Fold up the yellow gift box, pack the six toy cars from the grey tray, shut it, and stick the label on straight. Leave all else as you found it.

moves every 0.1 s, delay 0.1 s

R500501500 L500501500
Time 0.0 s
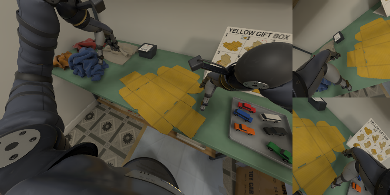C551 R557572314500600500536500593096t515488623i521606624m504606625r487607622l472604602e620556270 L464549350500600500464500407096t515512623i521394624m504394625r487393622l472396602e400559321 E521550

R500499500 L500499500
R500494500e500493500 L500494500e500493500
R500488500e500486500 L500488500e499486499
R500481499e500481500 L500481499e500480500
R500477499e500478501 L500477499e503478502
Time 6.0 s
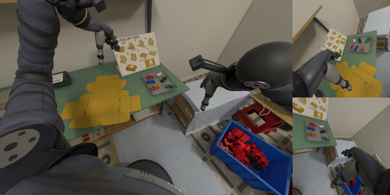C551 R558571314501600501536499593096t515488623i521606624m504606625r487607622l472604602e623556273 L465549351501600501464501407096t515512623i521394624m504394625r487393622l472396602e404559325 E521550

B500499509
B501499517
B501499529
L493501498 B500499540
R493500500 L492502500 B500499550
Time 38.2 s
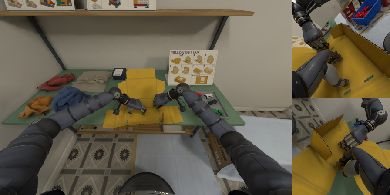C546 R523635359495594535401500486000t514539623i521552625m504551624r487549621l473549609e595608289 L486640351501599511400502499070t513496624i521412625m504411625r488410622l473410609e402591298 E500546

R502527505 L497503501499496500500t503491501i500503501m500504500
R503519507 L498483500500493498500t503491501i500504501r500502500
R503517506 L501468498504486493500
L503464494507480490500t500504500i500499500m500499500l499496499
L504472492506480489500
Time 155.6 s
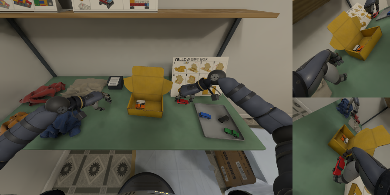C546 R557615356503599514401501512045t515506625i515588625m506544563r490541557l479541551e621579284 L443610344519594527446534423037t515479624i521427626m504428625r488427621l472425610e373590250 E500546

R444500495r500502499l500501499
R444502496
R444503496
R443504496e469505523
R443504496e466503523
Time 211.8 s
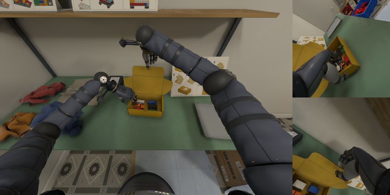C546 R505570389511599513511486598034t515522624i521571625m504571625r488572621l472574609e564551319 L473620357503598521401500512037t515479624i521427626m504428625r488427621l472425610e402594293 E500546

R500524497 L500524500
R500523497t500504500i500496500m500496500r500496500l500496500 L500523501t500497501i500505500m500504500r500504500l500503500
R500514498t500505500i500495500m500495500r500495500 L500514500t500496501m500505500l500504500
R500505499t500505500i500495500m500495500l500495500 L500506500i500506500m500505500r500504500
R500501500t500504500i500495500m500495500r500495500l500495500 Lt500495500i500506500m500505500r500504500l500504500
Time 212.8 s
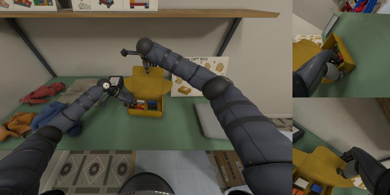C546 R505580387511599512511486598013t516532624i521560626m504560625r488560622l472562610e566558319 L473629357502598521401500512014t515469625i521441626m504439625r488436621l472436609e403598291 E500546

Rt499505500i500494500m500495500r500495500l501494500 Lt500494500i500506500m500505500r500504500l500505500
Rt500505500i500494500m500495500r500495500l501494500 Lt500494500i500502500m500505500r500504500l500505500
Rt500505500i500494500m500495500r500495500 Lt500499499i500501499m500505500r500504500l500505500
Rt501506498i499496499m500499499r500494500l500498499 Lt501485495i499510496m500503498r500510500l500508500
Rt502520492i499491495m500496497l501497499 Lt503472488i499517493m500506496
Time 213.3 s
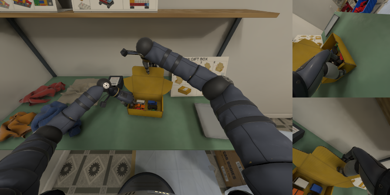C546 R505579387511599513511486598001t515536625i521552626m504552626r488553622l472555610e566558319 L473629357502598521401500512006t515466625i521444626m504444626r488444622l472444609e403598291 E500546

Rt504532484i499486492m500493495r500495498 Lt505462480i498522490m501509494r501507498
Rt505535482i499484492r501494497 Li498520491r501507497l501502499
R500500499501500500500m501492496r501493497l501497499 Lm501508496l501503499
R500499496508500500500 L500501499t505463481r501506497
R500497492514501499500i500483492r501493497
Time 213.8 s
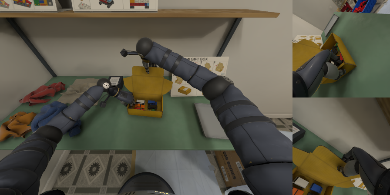C546 R505580387511598514510485598000t515539624i519551625m504552624r487552622l472554610e566558319 L473629357503598521401500512004t515464624i521446626m505445625r487446622l472447609e403598291 E500546

R500498489517501498500 Ll502503499
R499500489518501498500i501484492r502492496
R499503490518501498500e509506498
R499503491518501498500e508504498
R499504490518501498500
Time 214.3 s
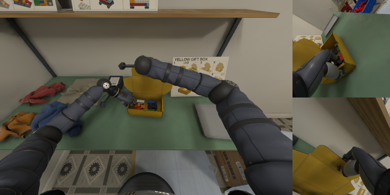C546 R505579383514589544509455589000t515538624i520550625m505551624r487552622l472556610e572562318 L473629357502598521401500512004t515464624i521446626m505445625r488446622l472447609e403598291 E500546

R499504490518501498500
R499505490518501498500
R499506490518501499500
R499508490518502499500
R500509490518502498500e497509499
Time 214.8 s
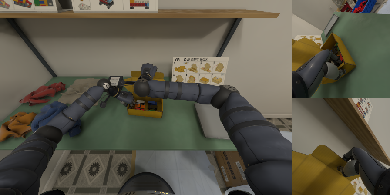C546 R504581378516570570507429570000t515538624i520551625m505552624r487552622l472557610e575566316 L473630357502598521401500512004t515464624i521446626m505445625r488446622l472447610e403598291 E500546

R500511491518501498500e496508499
R500512493518501499500t504533483i499485493l501494498e495510499
R500514494518501499500
R500516495516501499500t503525489i498488495m500494497r501493497l500496499
R499516496510501499500t500509497i494496498m500498499r500498499l500499500 Lm500507497
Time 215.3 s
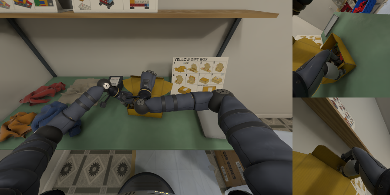C546 R504583375518543588504410543000t516539624i527550625m505552624r488552622l473555610e574571316 L473630357502598521401500512004t515464624i521446626m505445625r488446622l472447609e403598291 E500546

R499516498t499500500i495501500m500501500r500501500l499503501
R500516499t500498500i499501500m500502500r500502500l500503500
R501517499t500499500i499499499m500499499r501500500
R501517500t500497500i499499499m500499499r500500499l500503500
R501517500t500495500i499501498m500502499r500503499l500506500
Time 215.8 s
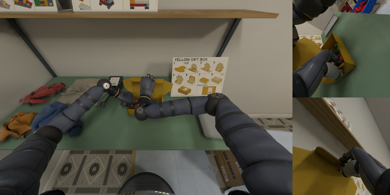C546 R503588373519536591504407536003t515538624i521556626m504556625r488555623l473557610e572575315 L473630357502598521401500512004t515464624i521446626m504445625r488446622l472447610e403598291 E500546

R501517500t500489500i499513499m500509499r500513499l499512500
R501517500498500500500t500496501i500505499m500506500r500510500l500505499
R501517501497500500500t500491500i500511498m500511499r500514499l501508499
R501517502496501500500t500495500i500504498r501509498l500505500
R501518502t500492500i500507498m500508499r500507499l500508500e499512496
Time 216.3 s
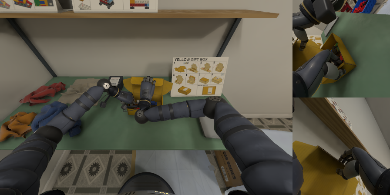C546 R503594372519537591504407537029t515528624i521573625m504572625r487570622l473568609e572579314 L473630357502598521401500512004t515464624i521446626m504445625r488446622l472447610e403598291 E500546

R501517502497500500500m500503499r500501500e501514495
R501513503497500500500i500499499m500499499
R501507502t500496500m500497499r500500501l500503500
R500495496494501500500i500496500m499495500
R499482491490500500500t500496500m499496500r500502500l500504500 Lt505464482r501507496l502503499
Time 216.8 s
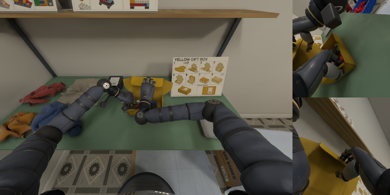C546 R503597372519540590505408540044t515521624i521580624m504581624r488575622l473576609e572582313 L473629357502598521401500512004t515464624i521446626m504445625r488446622l472447610e403598291 E500546

R500472496489500501500i499497501
R503471500489500502500t501500500i500501501m500501500r500499500l500499500e509482504
R516480487484497505500t501509499i500498501m501499500r500499500e524484499
R530492471479493509500t501511498i500497500 Lr501505497
R542501472478491514500t501510498i500496500m500498500r500498499
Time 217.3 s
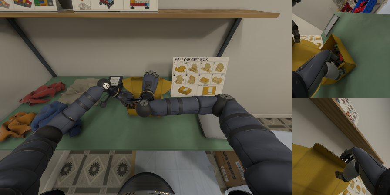C546 R508585366513562578508421561040t515523624i521577625m504578625r488576622l473576609e578575314 L473630357503598521401500512004t516464624i521446626m504445625r488446621l473448609e403598291 E500546

R547505483478489517500t500508499i500495500m500497500l500498500
R548508494480488520500t500506499m500496500e574495456
R548510500481488522500t500500501i500498500m500497500l500497500e571489447
R548511502481489522500t499489502m500497500r500498501l499500500e564485442
R548511502481489522500i500499500m500499501l500501500e555481440 Lt504464482m500506497r500504498
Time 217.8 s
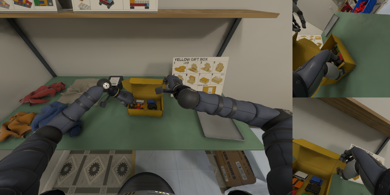C546 R530589359474584548513454588027t516531623i521573625m504573625r488574621l473574609e614574294 L473630357502598521401500512004t516464625i521446626m504445625r488446621l473448609e403598291 E500546

R546510503482489522500
R543509504484490521500
R531506504489494515500
R514503503496498507500
hold
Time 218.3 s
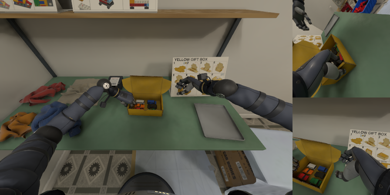C546 R549593359441578519508483598036t515521624i521572625m504573626r488573622l473575609e633565269 L473630357502598521401500512004t516464624i521445626m504445625r488446621l473448609e402598291 E500546

hold
hold
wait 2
R501502500
hold
hold
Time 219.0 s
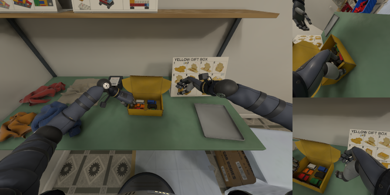C546 R549593359441578519508482598036t515521624i521572625m504573626r488573622l473575609e633565269 L473630357502598521401500512004t516464624i521445626m504445625r488446621l473448609e403598291 E500546

hold
hold
Re499506500
Re497515500
Re496518500 Lt503464482l501502499
Re495519500
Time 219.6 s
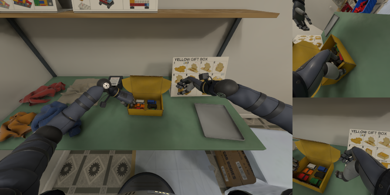C546 R549593359441578519508483598036t515521624i521572625m504573626r488573622l473575609e633568269 L473629357502598521401500512004t516464624i521445626m504445625r488446621l473448609e403598291 E500546

Re495520499
R499501500e493523500
Re492522501
Re491524500
Re490524500
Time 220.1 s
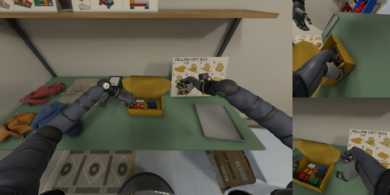C546 R549593359441579519508482598036t515521624i521572625m504573626r488573622l473575609e630579269 L473630357502598521401500512004t516464624i521445626m504445625r488446621l472448609e403598291 E500546

hold
hold
R500501500
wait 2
R506507513496495510500t500503500i500499500m500499500r500497500l500497500e497505501 Lt500481493i499511496m500503499r500502499l501501500
R511512526493490520500t501510498i500496499m500497499 Lt500499500i500501500m500501500r500501500l500499500
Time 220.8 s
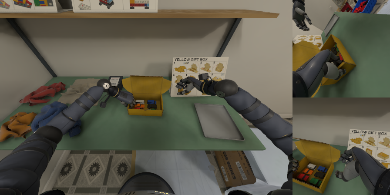C546 R549593359441578519508482598036t515521624i521572625m504573626r488573622l473575609e628585268 L473630357502598521401500512004t516464624i521445626m504445625r488446621l472448609e403598291 E500546

R515515534493490524500t501504500i500499500m500498500 L500501501t500501500i500499500m500499500r500498500l500498500
R514514537494491523500t501510498i500495499m500496499 Lt500502500i500497500m500497500r500497500
R506511541495493518500t500499501i500501501m499500500 Lt500503499i500496499m500496499r500495500l500496500
R498508542496495513500t500506499i500497500m500498500 L499498499t500499500i500500499m500499500r500499500l500499500
R496505528498498507500t499494501i500501500m500500501 L498478497499498499500t500506499i500492499m500492500r500492500l500489500
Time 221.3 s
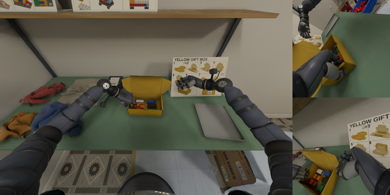C546 R553598376415552499495495600023t516530623i521568625m504569625r488570622l473572609e618593277 L473630357502598521401500512010t516467625i522442626m503443625r488443621l472446609e402598291 E500546

L495459495499495497500t500509500i500488500m500489501r500490500l500486500
Ri500501500 L489461496499486494500t500508500r500490501l500487500
R501500498 L483475498498478490500i500495500r500494501l501491500
R499501500500500499500 L479485502497475488500
L477489504498474488500r500498500
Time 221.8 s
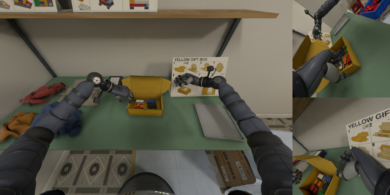C546 R552599383412547496494497600029t515525624i521569625m504569626r488570622l473572609e612595284 L468614356507598520401509492030t515476625i522430625m503431626r488432622l472431609e396595288 E500546

L478490504498474488500l500499500
L480490503498474488500
L480490504497475487500
L481490505495476487500
L483492510491478485500
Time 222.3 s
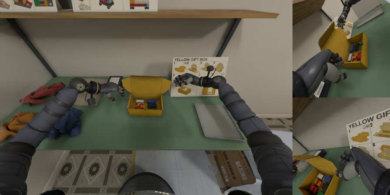C546 R552599383412547496493497600029t515525624i521569625m504569626r488570622l473572609e612595284 L457608358520596522420529447030t516476625i522431625m503431626r488430622l473428609e386596275 E500546

L486493514487482483500
L490494518484486481500
L493495520483490480500
L493497521483491480500
L493497521482491479500
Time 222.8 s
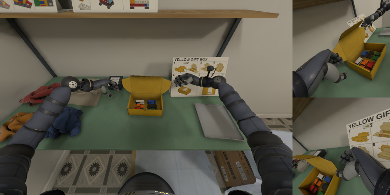C546 R552599383412547496494497600029t515525624i521569625m504569626r488570622l473572609e612595284 L452603365545589508451532419030t516476625i522431625m503431626r488430622l473428609e387597275 E500546

L494497520482492479500
L494497520482492480500
L494498521482492480500
L496499523483492480500
L502499530486493483500
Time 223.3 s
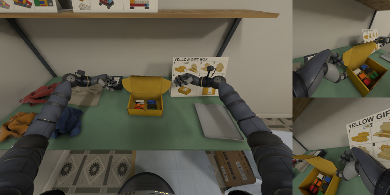C546 R552599383412547496494497600029t515525624i521569625m504569626r488570622l473572609e612595284 L449600375575565491474516405030t516476625i522431625m503431626r488430622l473428609e394599283 E500546

R499501500 L510499535489494488500
R489501501 L519500525494496493500
R478501502 L526501509
R472500501 L528501500
R473500501t500504500i500497500m500495499r500495500l500496500 L525501498t499495499i499504500m501505499r500504500l500504500
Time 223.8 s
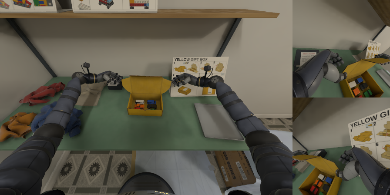C546 R548599383412547496494497600029t515525624i521569625m504569626r488570622l473572609e610595285 L456599388588547488485503401030t516476625i522431625m503431626r488430622l473428609e404598292 E500546

R483501501m500494499r500494500l500495500 L516501499t499494499m501506499r500505500l500505500
Rt500504500i500497500r500494500 Lt500494500i500505500m500506500r500505500l500505500
Rt500504500i500497500m500495500r500494500l500495500 Li500505500m500505500r500505500l500505500
R500501499i500497500m500496500r500494500l500495500 L500501499t500497500i500505500m500505500r500505500l500505500
Rt500503500i500497500m500496500r500494500l500495500 Lt500496500i500505500m500505500r500505500l500505500
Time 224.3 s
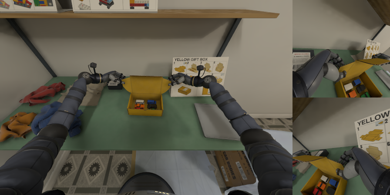C546 R540599384412547496494497600020t515529624i521565625m504563625r488563622l473567609e608596287 L464599388588547488485504401018t515470624i521436625m504438625r488436622l472434609e407599293 E500546

Rt500503500i500497500m500495500r500494500l500495500 Lt500496500i500505500m500505500r500505500l500505500
Rt500504500i500496500r500494500l500495500 Lt500496500i500505500m500505500r500505500l500505500
Rt500504500m500495500r500494499l500495500 Lt500496500i500505500m500505500r500505500l500505500
Rt500504500i500496500m500495500l500495500 Lt500495500i500505500m500505500r500505500l500505500
Rt500504500i500496500m500495500l500495500 Li500505500m500504500r500505500l500505500
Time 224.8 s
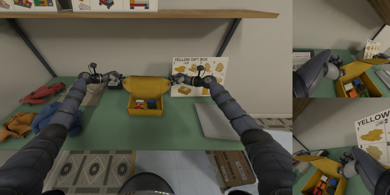C546 R540599383412547496494497600009t515534624i521560625m504556625r488553622l473559609e608596287 L464599388587547488485504401005t515465624i521444626m504445625r488444622l472442609e407599293 E500546

Rt500504500i500496500m500496500r500499500l500496500 Lt500495500i500505500r500504500
Rt500504500i500496500m500499500 Lt500493497i500504498m500502498r500506500l500506500
Rt500499500i500496500 Lt502479491i499511495m500505497
Rt500499500i500496501 Lt504468483i498517491m501509495
Rt500502499i500499500m500498499r500498500l500498500 Lt504466482i498518491m501509495r501506497
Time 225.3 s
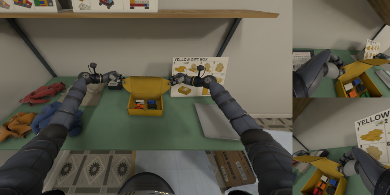C546 R541599383412547496494497600001t515538625i521555625m504553626r487551622l473553609e608596287 L464599388587547488485504401000t515462624i521447626m504448625r487451622l472450609e407599293 E500546

Rt501517495i499494497m500495498r500497500l500497500 Li497519490m501510495r501507497
Rt503529488i499487493m501492496 Li494518491
R500501499500501500500t505536481i499482490m501490495r501495498 L500501499500499500500
R500501494500508500500t504533482i499481490m501489494r501494497 L499501494499493500500i498520490
R500501488500515501500t504533482i499480490l500499500 L499501488499486500500e480510476
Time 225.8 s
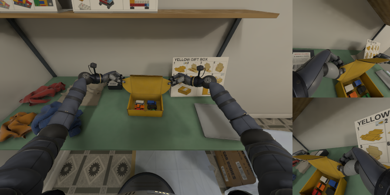C546 R540599383412548497495497600000t516541624i519554625m504552625r487549622l473550609e610596285 L464599387588547490487504401000t516460624i522447625m505449625r487452622l472451609e405600291 E500546

R499501484500518501500m501488494 L500500484500482500500
R497502484500518501500 L501501484500482499500
R495502485500518501500 L503502486500482499500
R493502486499518501500e496517485 L505502487500482499500
R491502487499518502500e486525488 L508502486500482499500m500509496r502506497
